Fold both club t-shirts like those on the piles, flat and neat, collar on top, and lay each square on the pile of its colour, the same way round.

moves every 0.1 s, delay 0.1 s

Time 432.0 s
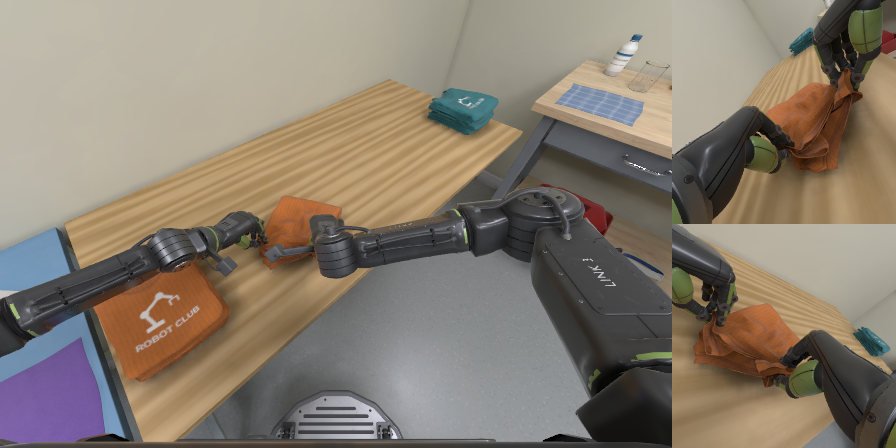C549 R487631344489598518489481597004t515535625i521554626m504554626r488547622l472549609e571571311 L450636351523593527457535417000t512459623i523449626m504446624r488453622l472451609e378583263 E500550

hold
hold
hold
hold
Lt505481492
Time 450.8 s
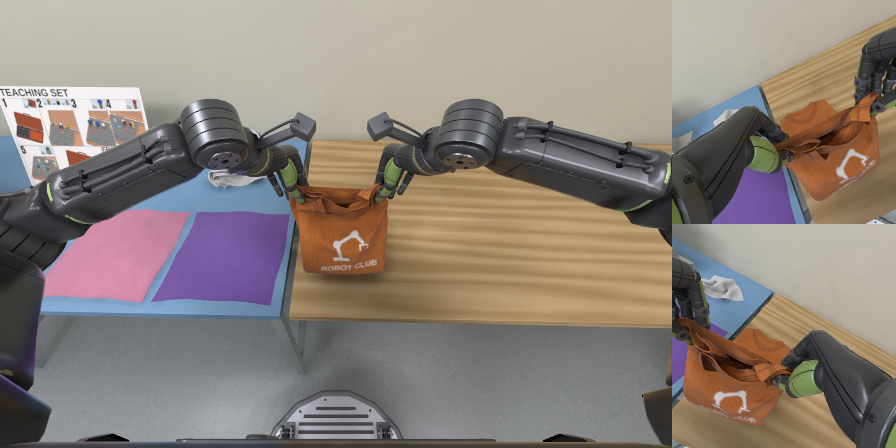C549 R519589347471596495495504600003t516535625i517554626m503552626r488547622l472549609e606553296 L482589347529596495495496400001t514464625i521448626m504447627r488453622l472451609e398565298 E500550

R500508521496499500500 L500508521496501500500
R500509520495498500500 L500508520496501500500
R501509519495498500500 L500509519496501500500
R500509518496499500500 L500510518496501500500
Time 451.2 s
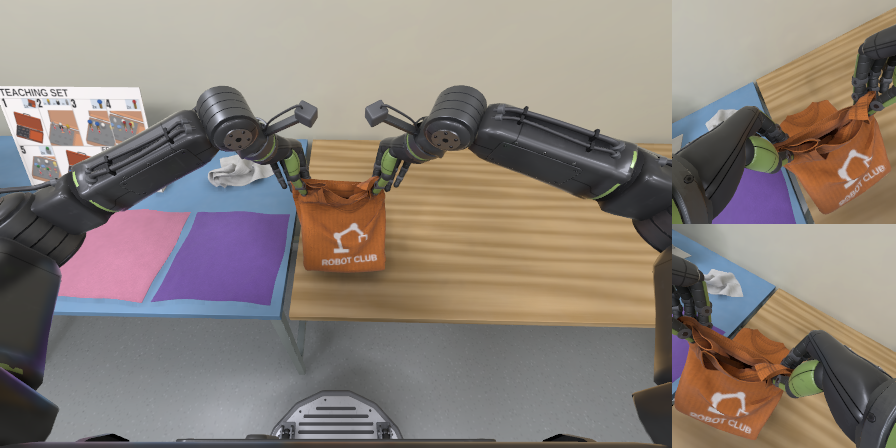C549 R519593356471595487493511599003t516535625i517553626m503552626r488547622l472549609e602554299 L482593356529595487493489401001t514464625i521448626m504447627r488453622l472451609e402566300 E500550

R500511518497499500500 L500512518496501500500e511501507
R500513517496499500500i503484494m501492496e488503508 L500513517496502500500e510501506
R501515516496499500500 L500514516496501499500
R501514516496499500500 L500515516496501499500
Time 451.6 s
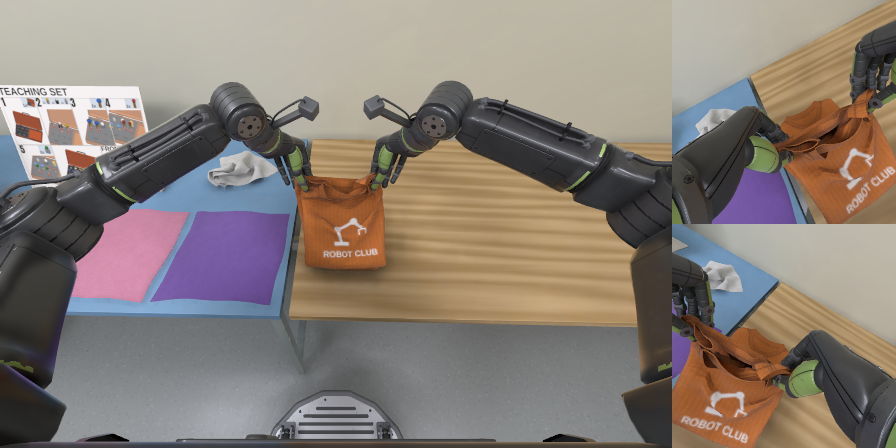C549 R519598364471594480491518598003t516535625i518554626m503552626r488547622l472549609e597555302 L482598364528594480491482402001t514464625i521448626m504447627r488453622l472451609e406566303 E500550

R500516515496498501500 L500516515496501500500
R500516515496498501500 L501516515496501500500
R501516514496499500500 L501517514496501500500
R500517513496499500500 L500517513496502500500
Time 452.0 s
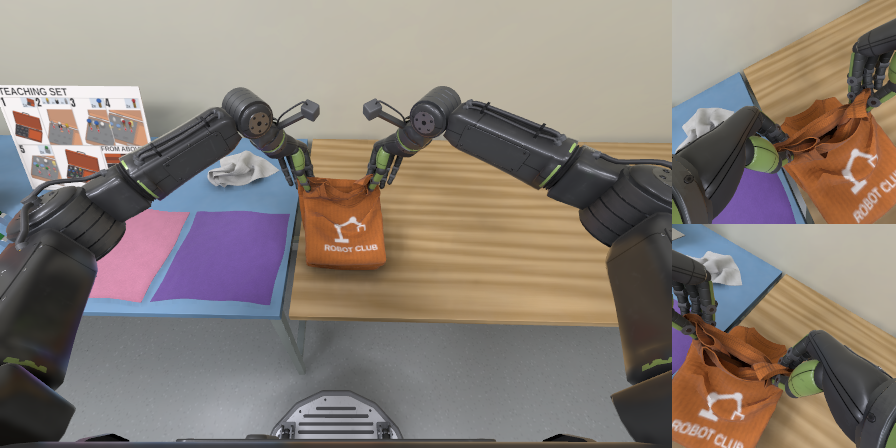C549 R519605371471592474488524596003t517534625i521553626m503552626r488547622l472549609e592558305 L482605371529592474489476404001t514464625i521448626m504447627r488453622l472451609e412568305 E500550

R500516512496499500500 L500516512496502500500
R500515511496499499500 L500515511496501500500
R500514509496499499500 L500514509496501500500
R500512507497499500500 L500512507497501500500
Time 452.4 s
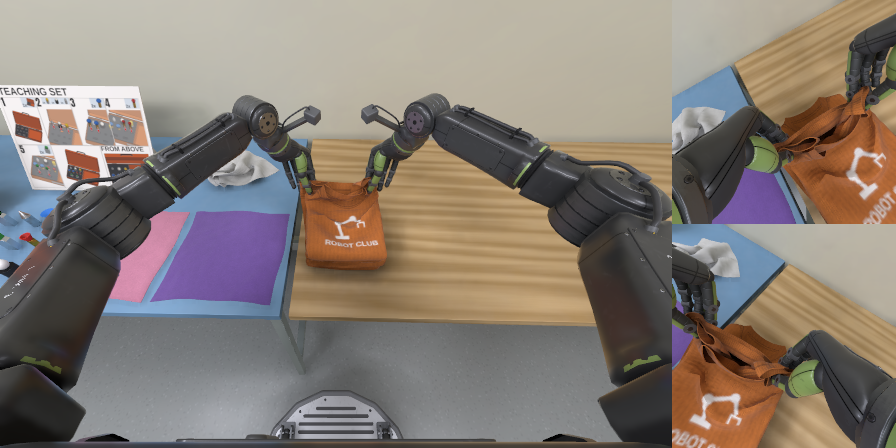C549 R519612376472590467487530594003t517534625i521553626m503552626r488547622l472549609e584562308 L482612376528590467486469406001t514464625i521448626m504447627r488453622l472451609e419569308 E500550

R500509505498499500500 L500509505
R500506503 L500507503499500501500
R500504502 L500504502499500501500
R500502501500500500500 L500501501
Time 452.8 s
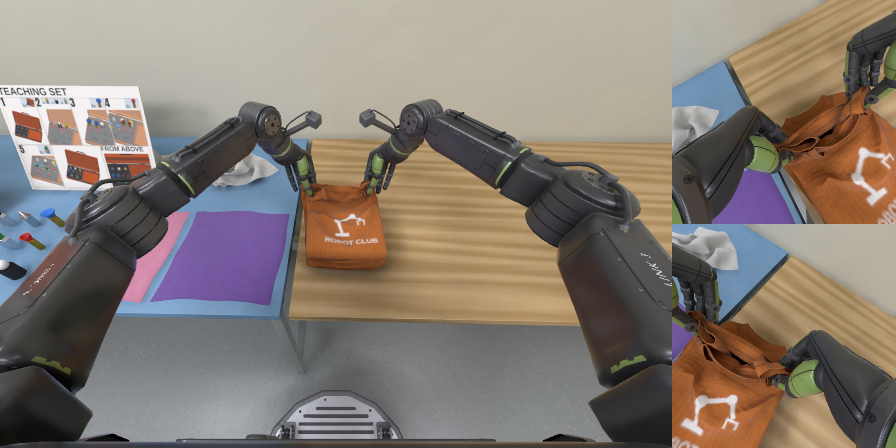C549 R519617379473589463485534593003t517534625i521553626m503552626r488547622l472549609e579564309 L482617379527589463485466407001t514464625i521448626m504447627r488453622l472451609e424570309 E500550

hold
R500499499 L499499499
hold
hold
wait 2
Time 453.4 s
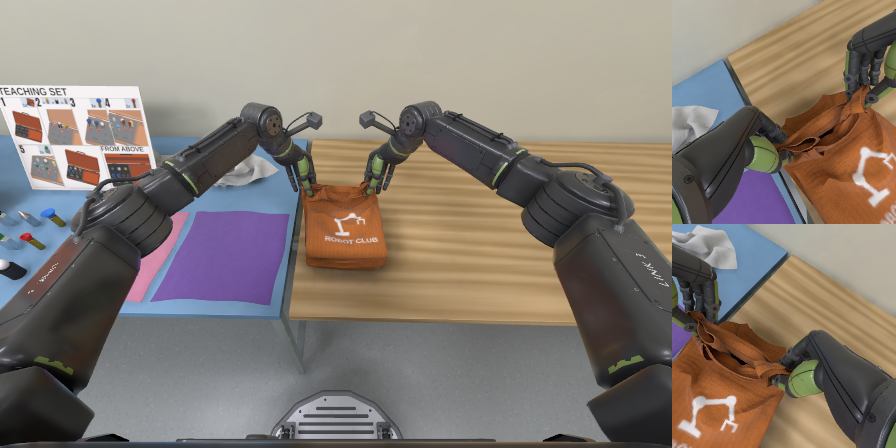C549 R519618380473589463486534593003t517534625i521553626m503552626r488547622l472549609e578564310 L482618380527589463486466407001t514464625i521448626m504447627r488453622l472451609e425570309 E500550

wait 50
R500501499499500500500 L500501499
R500504499 L500504499499500500500
R500508500499499500500 L500508500498501500500
R500510501499499500500 L500510501
R500511501498499500500 L501511501499500500500
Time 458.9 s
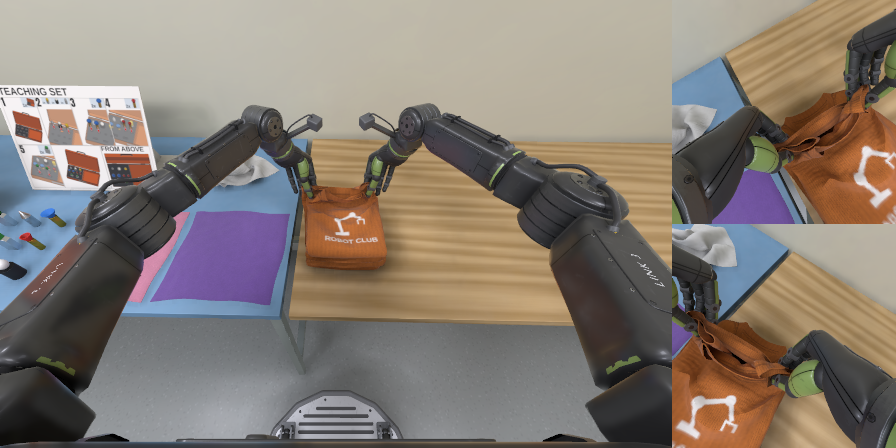C549 R519620380473588462485535592003t517534625i521553626m503552626r488547622l472549609e577565310 L482620380527588461485464408001t514464625i521448626m504447627r488453622l472451609e427571309 E500550

R500511501 L500511501499500500500
R500509500 L500509500
R500506500 L500506499499500500500
R500502499500500500500 L500503499
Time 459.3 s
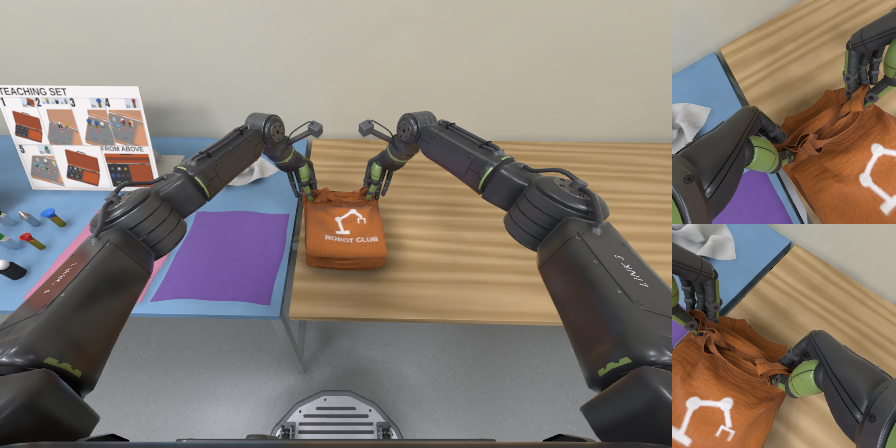C549 R519625381473588460484537592003t517534625i521553626m503552626r488547622l472549609e574567310 L482624381527588460485463408001t514464625i521448626m504447627r488453622l472451609e430572310 E500550

hold
hold
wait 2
R500500499
hold
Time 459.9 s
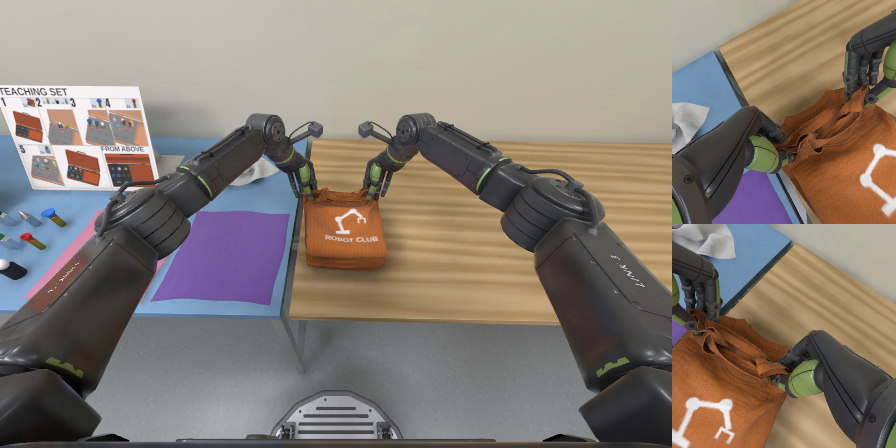C549 R519625382473587460484537591003t517534625i521553626m503552626r488547622l472549609e573567311 L482625382527587459485462409001t514464625i521448626m504447627r488453622l472451609e431572310 E500550

hold
R499497498504502500500t500525490i498486494m501493496r500502500l500501500 L499499499505499500500t503476491i499514495m500507496r500499500l500499500
R498494497509503500500t499513495i499497498m501502498r500508500l498508501 L498496499510497500500t502488495i499503498m500499497r499492500l498492501
R499494497513503500500t498498499i500510500m501510499r499518500l499516501e524496494 L497495499512496500500t501504499i499490500m500490499r500485500l499484501
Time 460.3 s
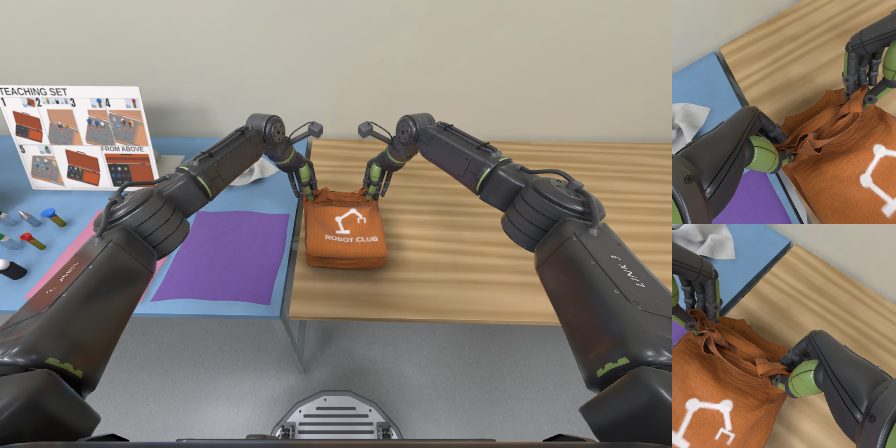C549 R519625382473588462485535592003t517534625i521553626m503552626r488547622l472549609e574568310 L482625382527588462485464408002t514464625i522448626m504447627r488453622l472451609e429573310 E500550

R500494498514503500500t498491499i501514499m500516500r500519500l500517500e522497493 L499495499514496500500t501510499i499484499m501486499r500483500l500482500e477503492
R500494499514503500500t498488500i501514499m500514500 L500495498514497500500t501512500i499483498m501486500r501489500
R499495498513503500500t498489500r501507500l501507499 L500494498514497499500t500511500m500492500r500491500l501494499
R499495498513503500500t499492500i500503500m500502500l501504500 L499494498513497499500t500504500i500496500m500497500r500495500l501496499
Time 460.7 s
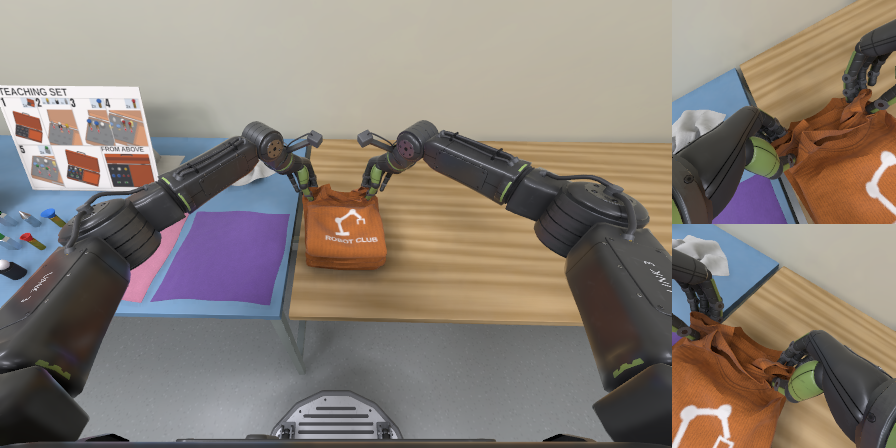C549 R519623382471594481490517598022t516529624i521566625m504566626r487566622l472567610e584567307 L481623383528594481490483402022t515472624i521435625m504434625r488436622l472433610e419575306 E500550

R500494497512503500500i500499500r500501500l501503500 L499494497512497500500
R500494496510502500500 L500495496510498500500t500499500i500502500
R500496496509502500500t500499500r500496500l500497500 L500495496509498499500t500495500i500499500m500501500r500504500l500503500
R500498497508501500500t501507499i500498499m500498499r500495500l500495500 L500497497507499500500t500491499i500502500m500502500
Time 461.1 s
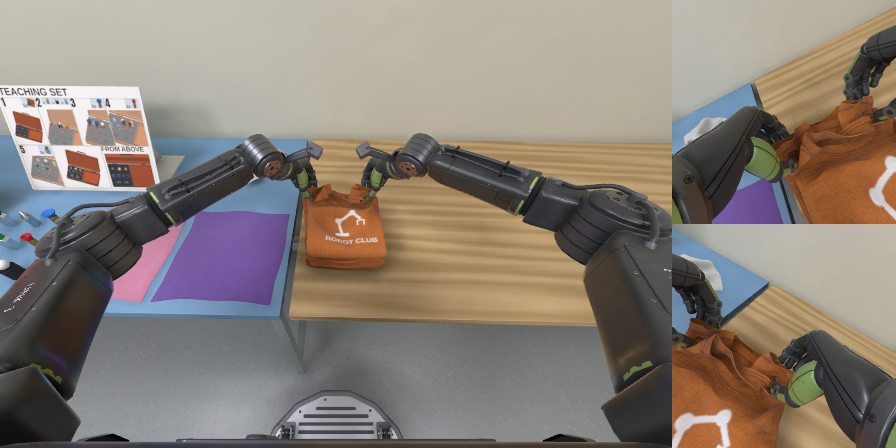C549 R519621382471596499494500600032t515522624i521569625m504569626r488569622l473571609e590568304 L481622383529596499494500400030t515476624i521431625m504431625r488431622l473429609e413577303 E500550

R500498497506500500500t501514498i499495499m500497499 L500498497505499500500t501487497i500504499m500503499
Rt502519496i499492498m500496498 L500498498503500500500t501489497i500505499m500503499r500502500l500502500
Rt501514497r500499500 Lt500495499r500502500l500503500
R499499499t500505499i500497500m500497500r500498500l500498500 Lt499502501i500500501m500501500
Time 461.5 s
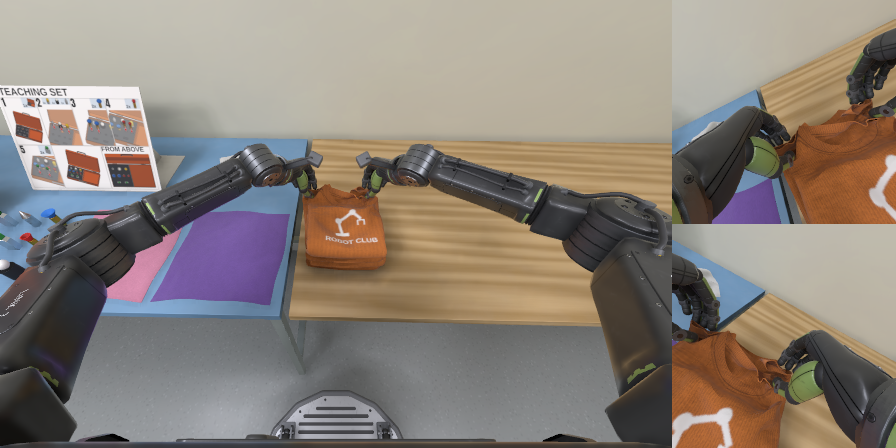C549 R519621381471595507495491599016t516534622i521564624m504566624r488564622l472566610e592569303 L481621382529595507495509400015t516464622i521434624m504434624r488435622l472432609e410579301 E500550

Rt499497502i500501501m500499501r500497500l500497500 Lt499505502i500498501
Rt499494502m500499501r500497500l500497500 Lt499505502r500502500l500502500
Rr500497500l500497500
Rt500496501m500499500r500497500l500497500 Lt500502501
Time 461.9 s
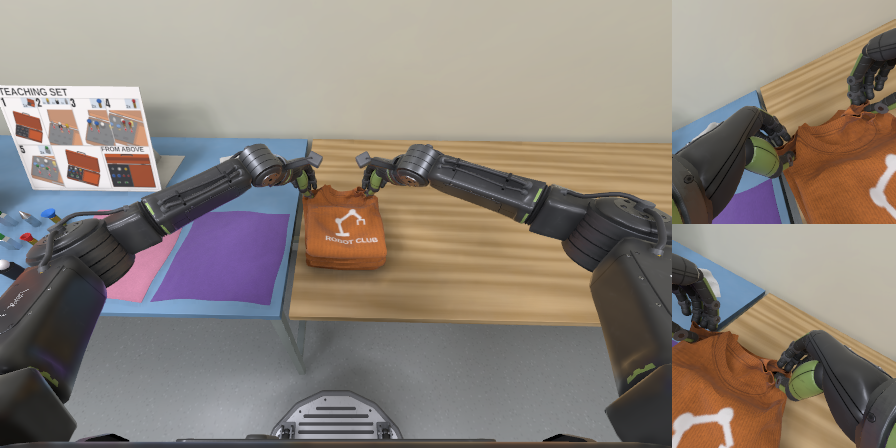C549 R519621381471595507495491599010t516537622i520562624m504564625r488561622l472563609e592569303 L481621382529595507495509401017t515466623i521434625m504435624r488437622l472435609e410579301 E500550

Rt500496501 Lm500501501r500501500l500501500
Ri501501500 Lt500501500
Rt500497501i501501501 Lr500501500
Ll500501500
Rt500498501
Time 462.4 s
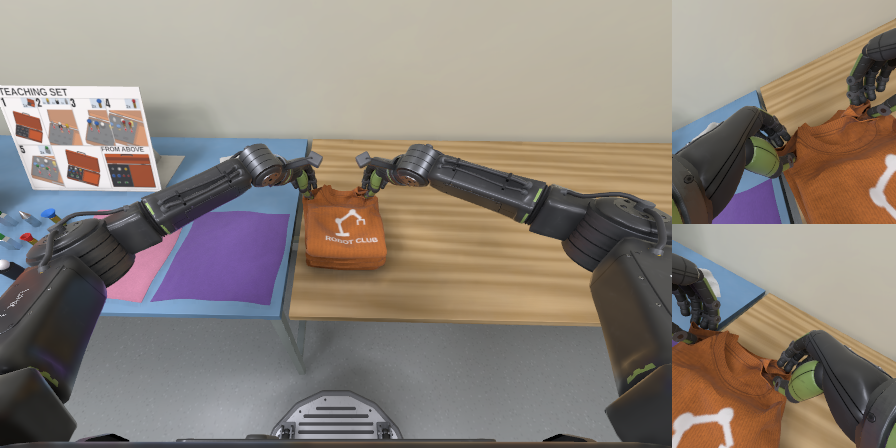C549 R519621381471595507495491599016t516532624i521563625m504563625r488558622l472560609e592569303 L481621382529596507495509401019t515469624i521433625m504436625r488439622l472437609e410579301 E500550

hold
Rm500500501r500499500
R500500499502501500500l500499500 L500500499502499500500
R501501500504502500500m500499500 L500501500504499500500
R501503502504501500500 L499503502505499500500
R501503504505501500500i500499500 L499503504505498499500
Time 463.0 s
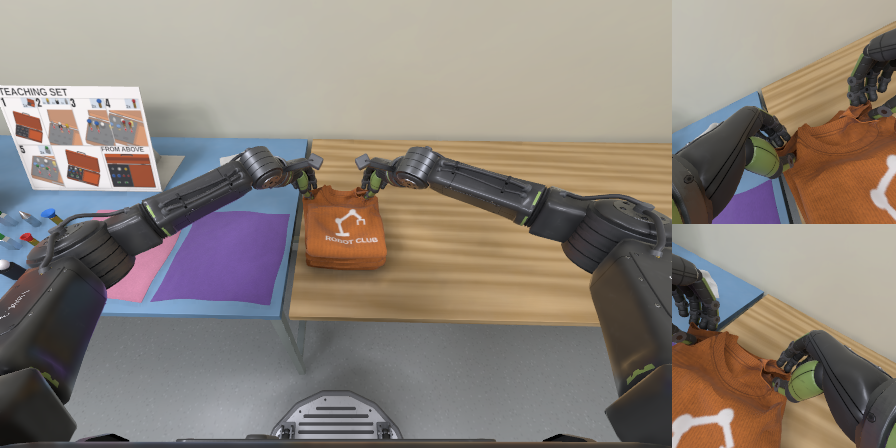C549 R519621382471595510496489599017t515531624i521563625m504563625r488558622l472560609e593570302 L481621382529595510496511401019t515469624i521433625m504436625r488439622l472438609e410579300 E500550

R501502506505501501500e497504501 L499502506504498499500
R501502507504501501500t499500500e497502501 L500502507504499500500
R502501508504501500500r500499500 L500501508504499500500
R502501508503501500500l500499500 L499501508503499500500
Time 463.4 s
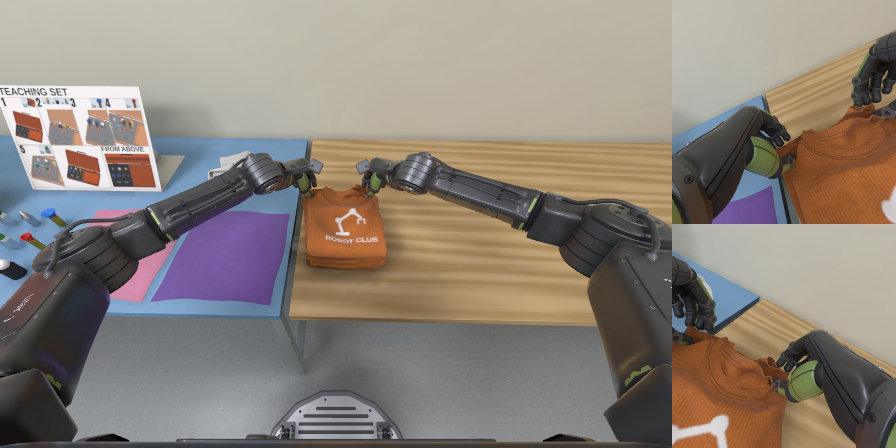C549 R519623385471594516498482598016t516531624i521562625m504562625r488557622l472559609e592571302 L481623386529594516498518402019t515469624i521433625m504436625r488439622l472438609e411582300 E500550

R502500509502501500500t500501500 L499500509503499500500
R501499509502501500500t500495500i500505500m500505500r500511500l500509500 L499500509t500506501i500499500m500496500r500492500l500491500
R501499509t500493500i500506500m500506500r500510500 L500499509
R501499509t500493500r500510500l501508500 L500498509i500499500
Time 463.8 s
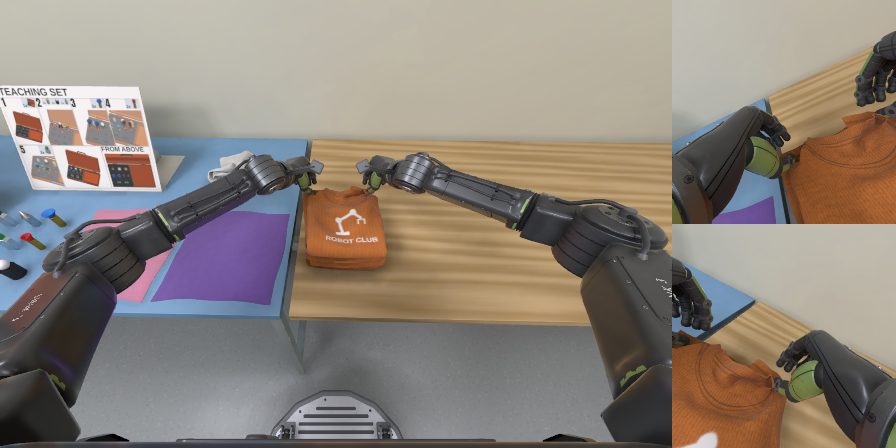C549 R520623389471594520499479598018t515530624i521563625m504563625r488558622l472560610e590573303 L480624390529594520499521402021t515470624i521433625m504435625r488438622l472436609e413582300 E500550

R501497509t500495500l500505500 L499497508t500502500e506495505
R502496508 L499496508e505494505
R501494507r500501500 L500494507e505495504
R500492505t500501500 L500492506e505495504
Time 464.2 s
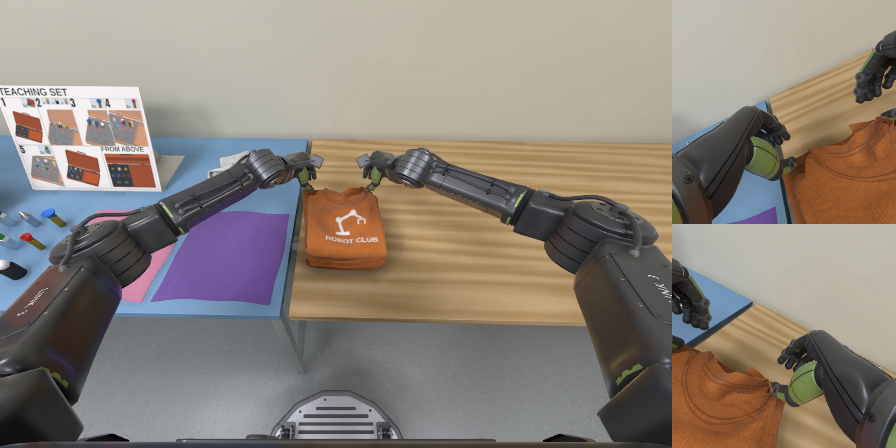C549 R520623394471593520499478598030t515523624i521568625m504568625r488568622l472570610e588572304 L480623394529594520499521402028t515474625i521432625m504432625r488432622l472429609e415580302 E500550

R500487504t500503500 L500488505e503493503
R501484503 L499485503
R500482501 L499482501
R500483499 L500482499
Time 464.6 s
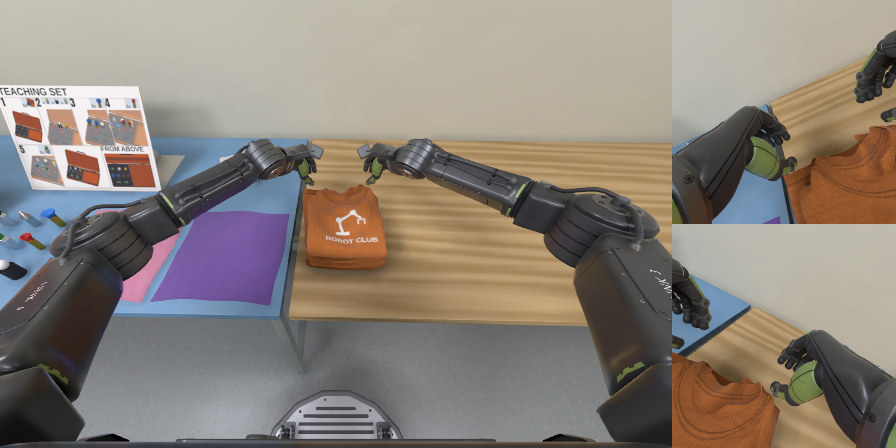C549 R521618396471593520499478598028t515525624i521568625m504568625r488569622l472570610e587569305 L480618397529594520499521402028t515475625i521432625m504432625r488431622l472429609e416578304 E500550

R500488498 L500487499
R500495498
hold
hold
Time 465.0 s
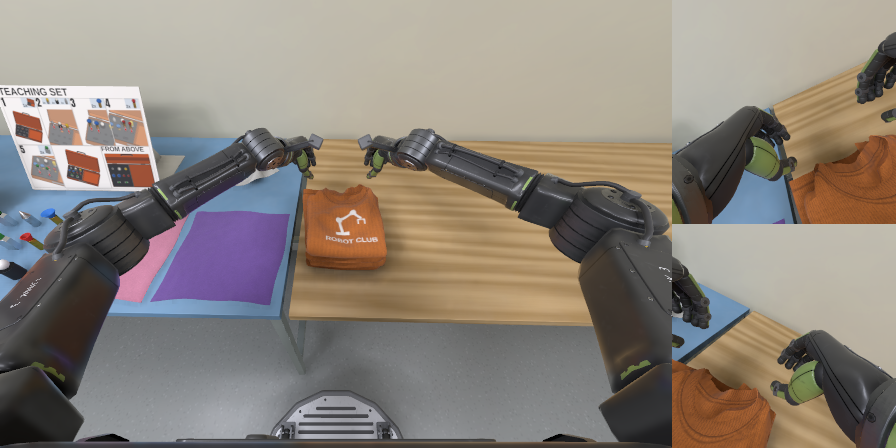C549 R521614396471593521499478598028t515525624i521568625m504568625r488569622l472570610e588567305 L480614397529594520499521402028t515475625i521432625m504432625r488431622l472429609e416576304 E500550

R502497497t500494500i500506500m500507500r500506500l500507500 L501498496t500505500i500494500m500495500r500494500l500495500
R505495495t500482500i500518500m500516501r500512500l500518500 L501497493t500508500i500492500m500492500r500492500l500492500
R510491491t500475500i500525500m500523501r500521501l499522498 L501495489498501501500
R515488487499500499500m500518500l501515497e516491493 L502493485497501501500
R521485483498499499500m500512499r500514499l501508497e521485491 L504490480496501502500
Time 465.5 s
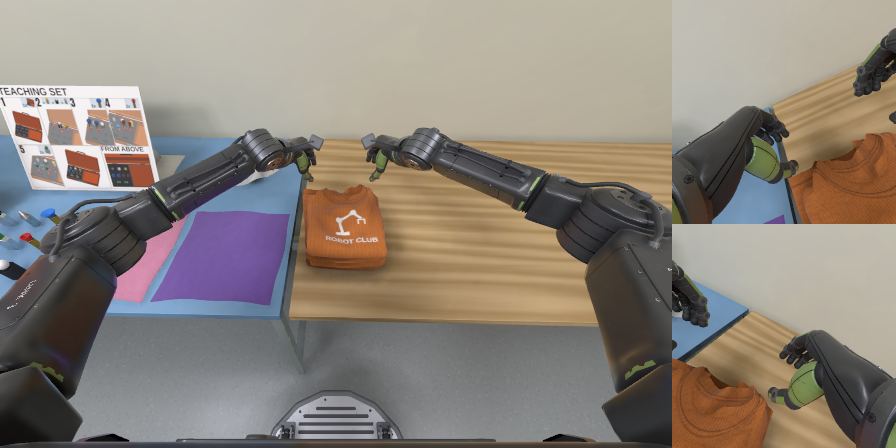C549 R523612394471593521499478598058t515510625i521584626m504582626r488581622l472588610e591566304 L480613394528594519499520402041t515481625i521425625m504425625r488424622l472422609e414576304 E500550

R525483479498499499500e526486486 L505489475495501502500
R528483474497499499500 L506489471494502502500
R530484471497498498500 L506491469493502503500
R529488470497499498500 L506495469493502503500
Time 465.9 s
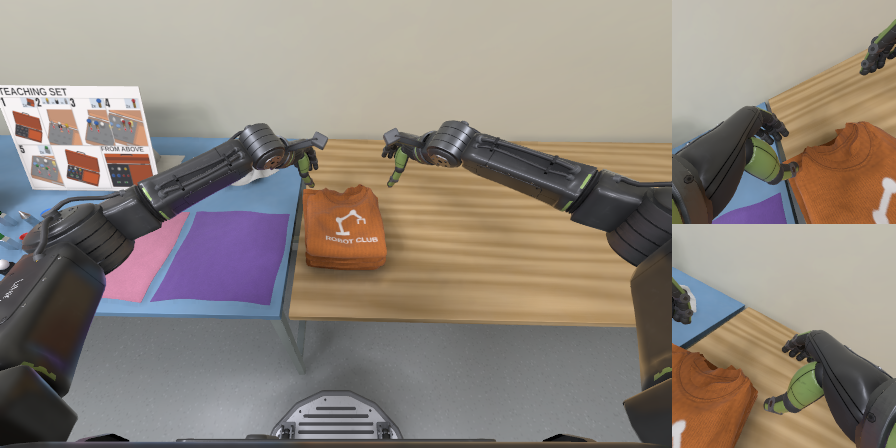C549 R533606386472594518498481598080t515499624i521594626m504594625r488594621l473594607e602561298 L483609384526596512496513401043t515482625i521424625m504424625r488424622l472421609e411573303 E500550

R528492468498499498500 L507498469494502503500e497495500
R528494467498499498500 L506499469494501503500e498494501
R528494466498499498500 L506498469494501503500
R526495465498499498500 L506498468494501504500
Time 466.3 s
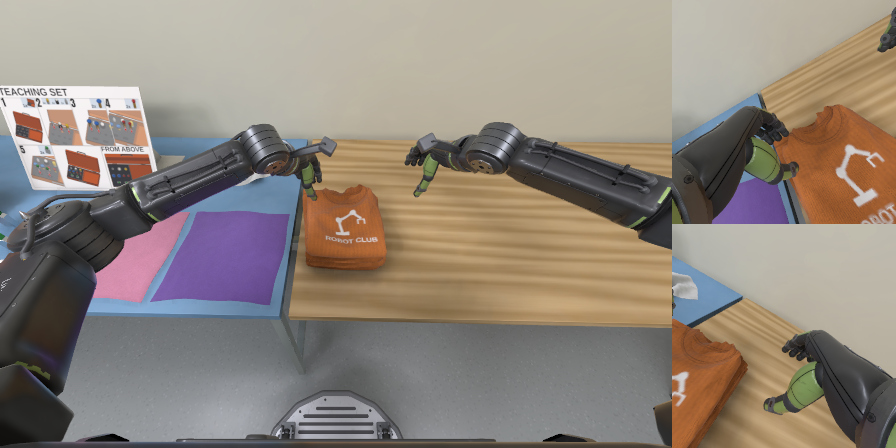C549 R546602373475596515496484599080t515499624i521594626m504594625r488595621l473594607e615558286 L485608371522598503494504400043t515482625i521424625m504424625r488424622l472421609e409571303 E500550

R525495464498500498500 L507499468494501504500
R526496463497500498500 L507500468494502503500
R525497462497499498500 L506500468494502503500
R524497461498499498500 L506500468494501503500
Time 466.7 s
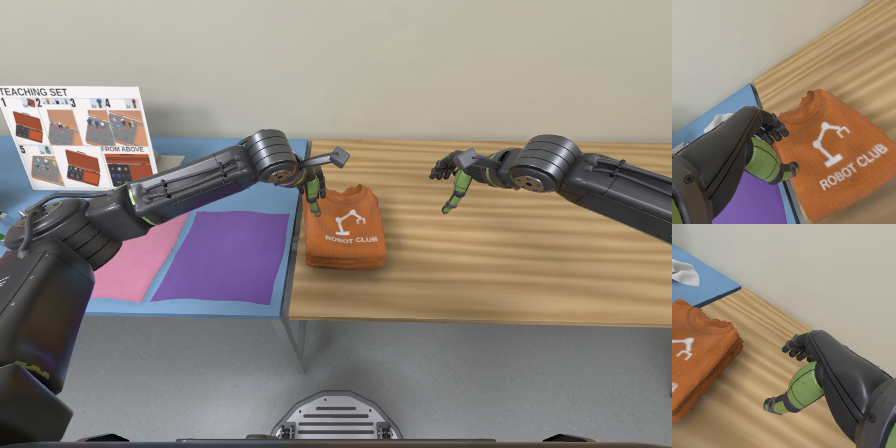C549 R558600358478597512495487599080t515499624i521594626m504594625r488595621l473594607e624555272 L488608357517598494492495400043t515482625i521424625m504424625r488424622l472421609e409571303 E500550

R523497460498499498500 L507500469494501503500e504497503
R521497462498500498500 L506501470494501503500
R518498465498500499500 L505501473495501503500
R514498470498499499500 L505502478495501503500
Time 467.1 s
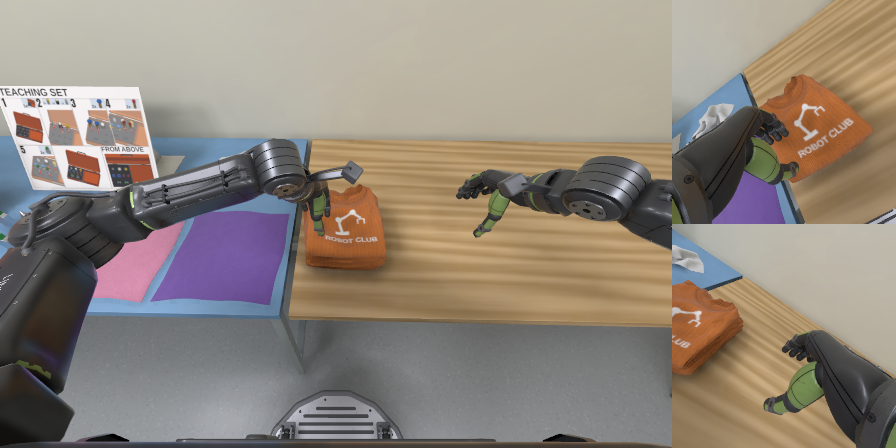C549 R569600341480598510494489599080t515499624i521594626m504594625r488595621l473594607e631553254 L491609344512598485491486401043t515482625i521424625m504424625r488424622l472421609e410570304 E500550

R511498476 L504501483496501502500
R507499484499500499500 L502500488
R504499490 L500500492499500501500
R501499495 L499500496
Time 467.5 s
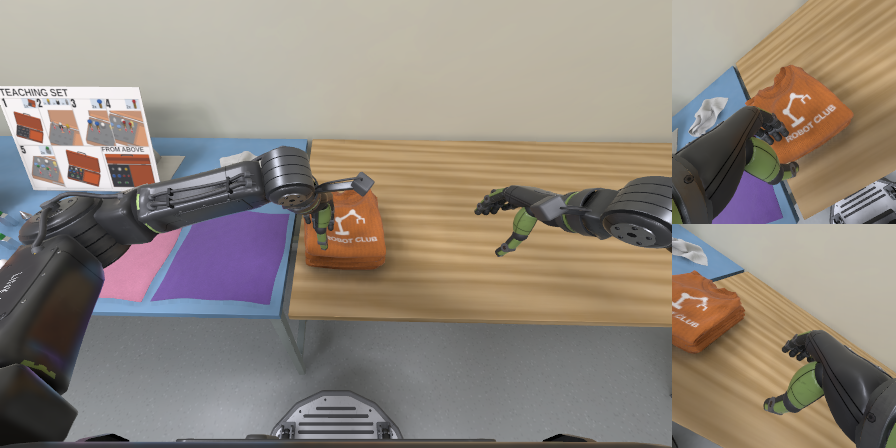C549 R574600331481598508494491599080t515499624i521594626m504594625r488595621l473594607e633551243 L493610337509598480491481402043t515482625i521424625m504424625r488424622l472421609e412571305 E500550

hold
hold
hold
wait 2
R498498500
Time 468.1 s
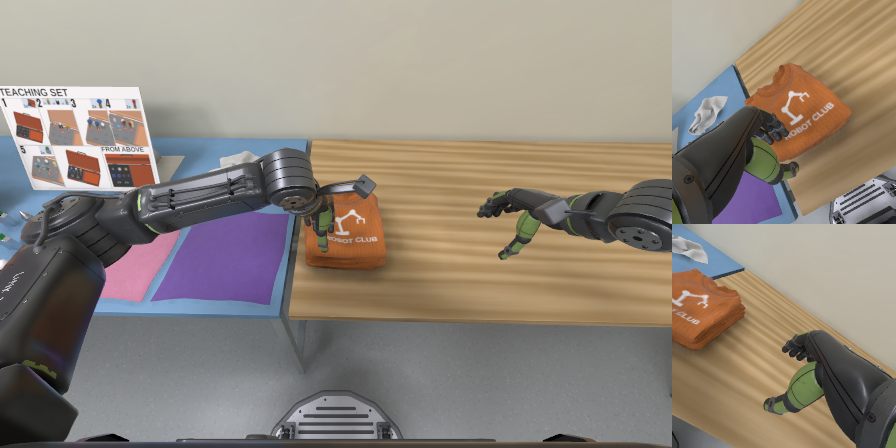C549 R575600330482598507494491599080t515499624i521594626m504594625r488595621l473594607e633551241 L493610336508598480491480402043t515482625i521424625m504424625r488424622l472421609e412571305 E500550

hold
hold
hold
L498500499
L498502498500499500500
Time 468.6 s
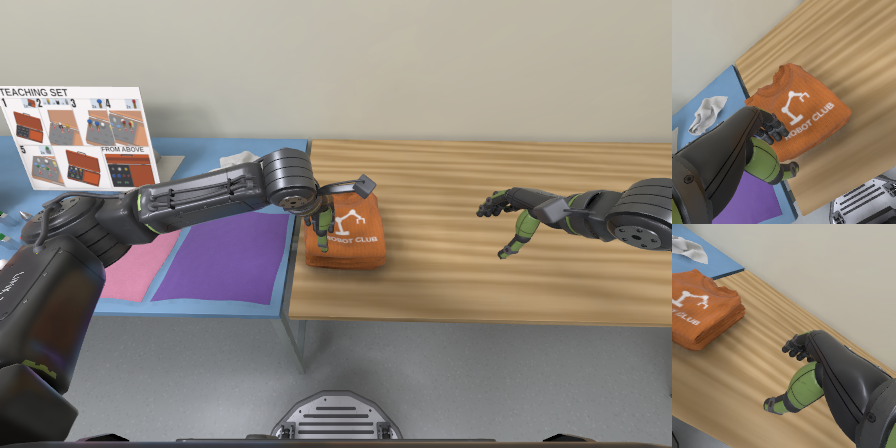C549 R574599330482598507494491599080t515499624i521594626m504594625r488595621l473594607e633551242 L493610336509598480491480402043t515482625i521424625m504424625r488424622l472421609e412571305 E500550

L497506496499498500500
L496509495499497500500
L495511496500496500500
L496511497500496499500
